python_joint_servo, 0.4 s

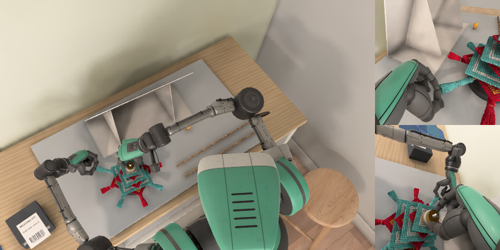R joints 117 14 -88 100 86 -61 32, 446 158 979, 1 -1 -100, 51 86 0, 11, tips 15 28 124, 16 64 125, 7 45 63, -10 43 56, -22 42 51. L joints 58 42 -24 70 96 -94 -26, 551 254 845, -44 -37 -82, -66 75 1, 0, tips 17 -39 106, 19 -51 107, 6 -44 68, -10 -41 61, -22 -40 55. Torso joints 168. Base. Camera -45 374 2261, 35 -33 -88, -57 -82 8
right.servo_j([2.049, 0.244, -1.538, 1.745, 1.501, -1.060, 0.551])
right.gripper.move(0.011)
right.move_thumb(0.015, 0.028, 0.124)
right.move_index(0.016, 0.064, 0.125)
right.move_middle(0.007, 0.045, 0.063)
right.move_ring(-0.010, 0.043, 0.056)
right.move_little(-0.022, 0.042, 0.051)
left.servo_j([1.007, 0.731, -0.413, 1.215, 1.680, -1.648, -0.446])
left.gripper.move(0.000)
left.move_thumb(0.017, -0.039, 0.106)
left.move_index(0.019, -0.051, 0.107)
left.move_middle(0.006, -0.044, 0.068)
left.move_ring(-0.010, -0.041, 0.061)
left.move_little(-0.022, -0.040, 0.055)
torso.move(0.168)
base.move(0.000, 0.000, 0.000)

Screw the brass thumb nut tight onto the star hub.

right.servo_j([2.048, 0.241, -1.539, 1.743, 1.498, -1.058, 0.553])
right.gripper.move(0.000)
right.move_thumb(0.018, 0.051, 0.117)
right.move_index(0.018, 0.045, 0.118)
right.move_middle(0.007, 0.044, 0.063)
right.move_little(-0.021, 0.041, 0.052)
left.servo_j([0.982, 0.737, -0.408, 1.262, 1.685, -1.638, -0.423])
left.move_thumb(0.018, -0.041, 0.105)
left.move_index(0.020, -0.050, 0.107)
left.move_middle(0.006, -0.044, 0.069)
left.move_little(-0.021, -0.040, 0.056)
